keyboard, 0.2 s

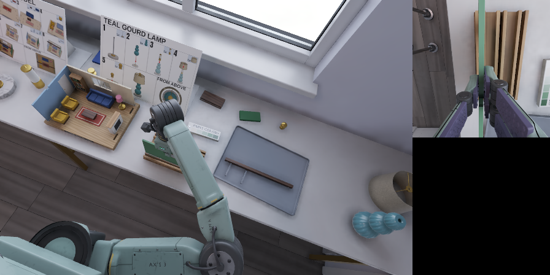R -36 759 302, 0 100 0, 35 0 94, 5. Base. Camera 911, 11 90 43, 99 -12 0

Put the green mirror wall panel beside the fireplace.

> a15 r16 w12 e5 x5
